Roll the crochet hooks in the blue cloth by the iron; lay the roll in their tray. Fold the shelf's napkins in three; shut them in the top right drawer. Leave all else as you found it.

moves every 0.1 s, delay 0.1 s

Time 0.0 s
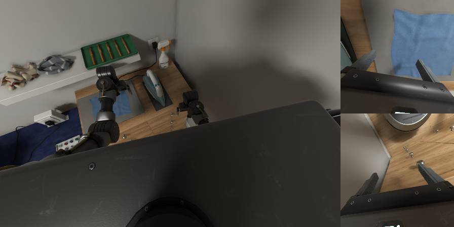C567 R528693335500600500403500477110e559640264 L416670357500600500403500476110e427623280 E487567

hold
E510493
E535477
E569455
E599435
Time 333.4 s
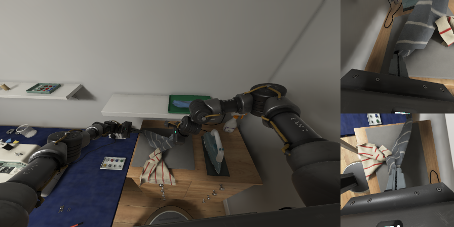C545 R500645342461589525506476597002e586564332 L446674377584549521495547412002e399598305 E495545

R500501500500500501500 L500494480497500501500
R500502499500500502500 L499490470495500502500e458473491
R499503499 L501486464493500502500
R500505499500499502500 L502482464492499502500
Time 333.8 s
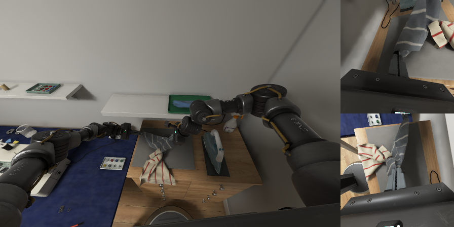C545 R500645342460588525506476597002e587565332 L446672370584552519494543410002e388592302 E495545

R501507500500499502500 L504479469493499502500
R502508500500499503500 L506476476494500502500
R502510500499499503500 L508473481494500502500
R502513499499499504500 L508468484495500502500
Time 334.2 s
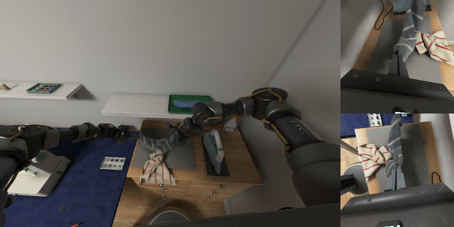C545 R500648342456587524506476597002e590569330 L448662356581556515494533406002e373577298 E495545

R501514499499500504500 L509464485495500502500
R502515500499500504500 L510462487495500503500
R502516500499499504500 L511460489495500503500
R502516500499499504500 L511460491495500502500
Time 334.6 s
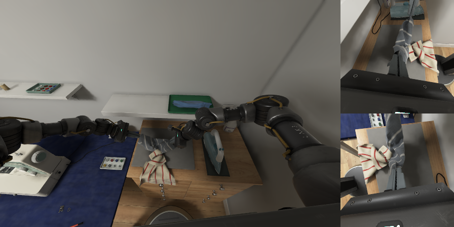C545 R500653342452585523507478597002e593574328 L451649351579560512494527404002e369568297 E495545

R502516500499499503500 L511460492496500502500
R501514499499499504500 L511461493496500503500
R500512499499499504500 L510463494497499503500
R500511500499499504500 L510462495497499503500
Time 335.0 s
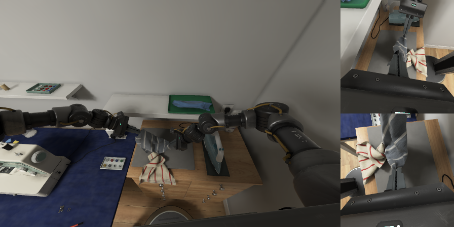C545 R501660342448583521506480598002e596580325 L455633347577563508494521402002e367557296 E495545

R500510500499499504500 L510462495497500504500
R501510500499500505500 L511463496497500504500
R501509500499500505500 L511465497497500503500
R501507500 L509472497498500503500
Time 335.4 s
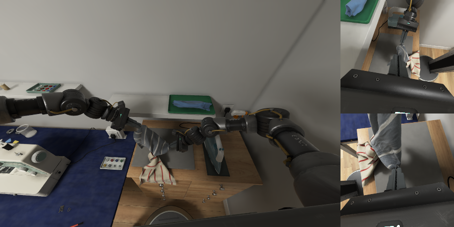C545 R501664342442580519506481598002e599585322 L460617345573568507494516402002e367546297 E495545

R500505500499499502500 L506479499499500502500
L503489499
L500495500
L499499500
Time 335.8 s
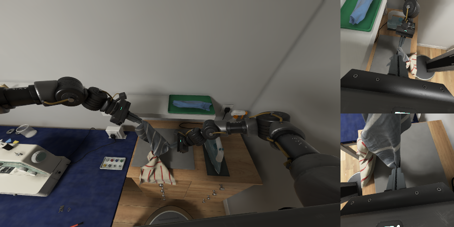C545 R501667342439578517506483598002e600587321 L462608345571570506494514401002e369540298 E495545

R500501499
hold
R500501499500500500531
hold
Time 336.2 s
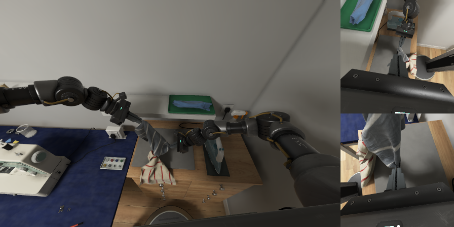C545 R501667342439578517506483598002e600587321 L462608345571570505494514401002e369540298 E495545

hold
hold
L500500500499500500500
hold
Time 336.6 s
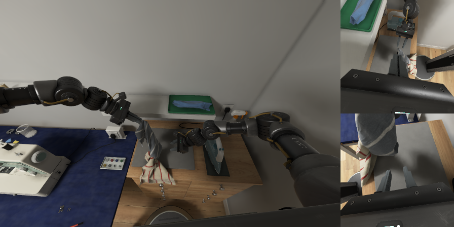C545 R501667342439578517506483598033e600587321 L462608345571570505494514401002e369540297 E495545

hold
hold
R510492500500500505500
R519485499499499510505
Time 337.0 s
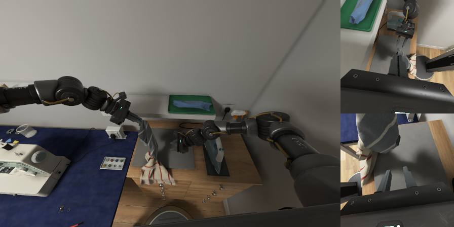C545 R501667342439578517506483598033e600587321 L462608345571570505494514401002e369540298 E495545

R526482498498498512500
R524482498498498511500
R515489499499499508500
R504496500
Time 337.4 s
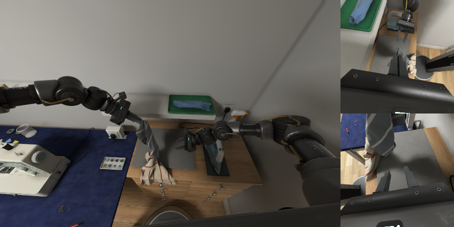C545 R511660342427567515507486599038e615586313 L462608345571570505494514401002e368540298 E495545

hold
hold
hold
R501500499
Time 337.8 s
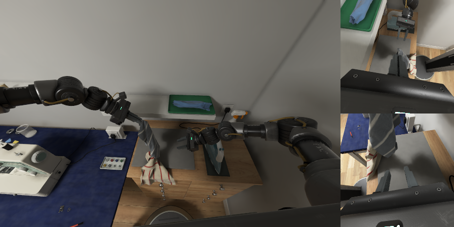C545 R511659342426566514507486599038e616586312 L462608345572570505494514401002e369540298 E495545

hold
hold
hold
hold
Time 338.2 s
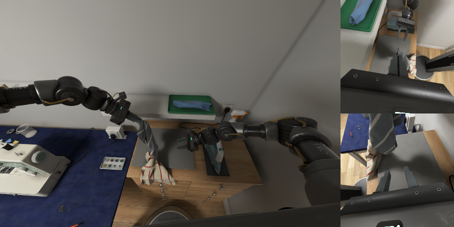C545 R511659342426566514507486599038e615586312 L462608345571570505494514401002e369540298 E495545

hold
hold
hold
hold
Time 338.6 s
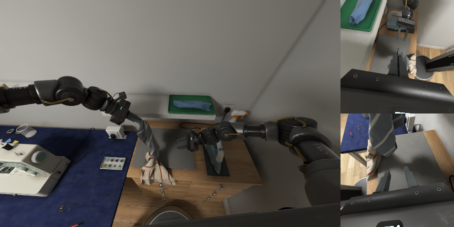C545 R511659342426566514507486599038e616586312 L462608345571570505494514401002e369540298 E495545

hold
hold
hold
hold
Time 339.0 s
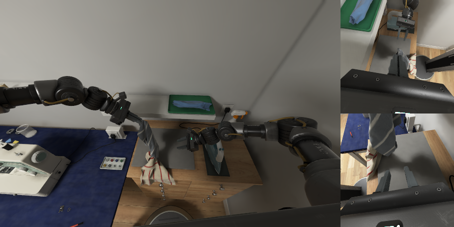C545 R511659342426566514507486599038e616586312 L462608345571570505494514401002e369540298 E495545

hold
hold
hold
hold
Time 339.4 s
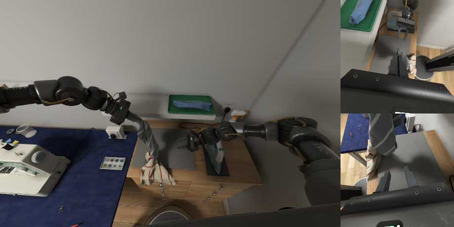C545 R511659342426566514507486599038e615586312 L462608345571570505494514401002e369540298 E495545

hold
hold
hold
R499494499e499494503 L500491498
R497487498 L499482497501500499500
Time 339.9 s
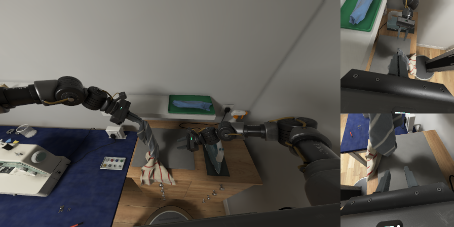C545 R511659341426566514507486599038e615585313 L462607344571570505494513401002e369540297 E495545

R496479497501499501500 L499473496502500498500
R496475496502499502500 L499467495502500497500
R496472496 L499463494
R495471496501500502500 L499462494501501498500
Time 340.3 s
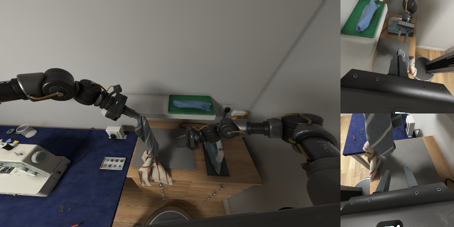C545 R509649340425565515506484599038e617581313 L462594343574567507494516401002e366535293 E495545

R494470497501500502500 L499462495502501497500
R495471497501500502500 L498462496502501497500
R494470497501499502500 L498462495502501497500e495484488
R494470497501499502500 L498462495501500497500e496483488
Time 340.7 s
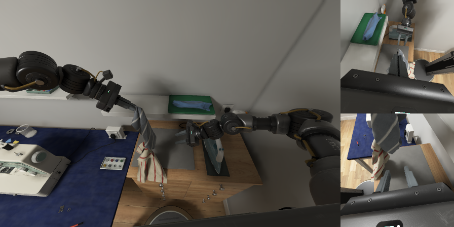C545 R507637339423562515506483598038e619575314 L461578341576564508494519402002e363529288 E495545

R495470497501500502500 L499462495501500497500
R496470497500500502500 L499462496501501498500
R496470497500499502500e501482503 L499462496502501498500
R495470498500499502500e500481504 L499462496502501497500
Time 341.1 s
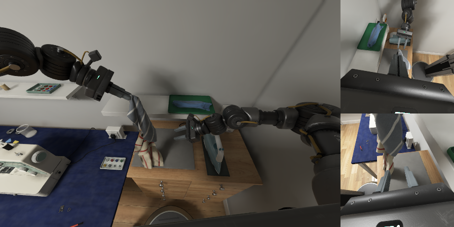C545 R505625338422560516506483598038e620571315 L460564339578562508494521402002e362524285 E495545

R495470498500500502500e500483503 L499462496
R494469497500500502500e499484503 L498462496501500497500
R495469498500500502500e501484502 L499462497501500497500
R495469498500499502500e501484502 L499463497501501497500
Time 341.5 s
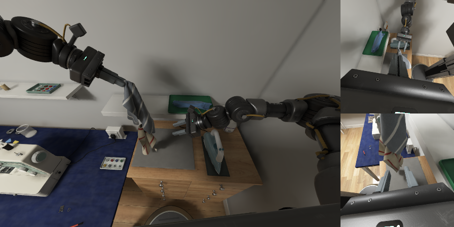C545 R503611337420558515506483598038e620561316 L460546337581558509494524403002e361518280 E495545

R496470498500499502500e498482502 L500463497501501498500
R495471498 L499465497501501498500
R496476499500500501500 L499471497501500498500
R497483499500500501500 L499479498501500498500
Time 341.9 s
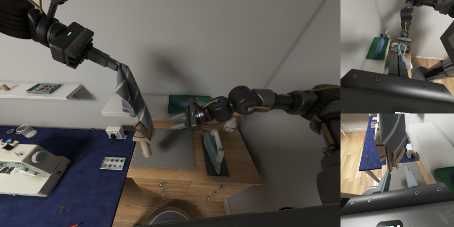C545 R501600336418556515506483598038e619555317 L459532336582556509494525403002e362513278 E495545

R498491499 L500489499
hold
hold
hold
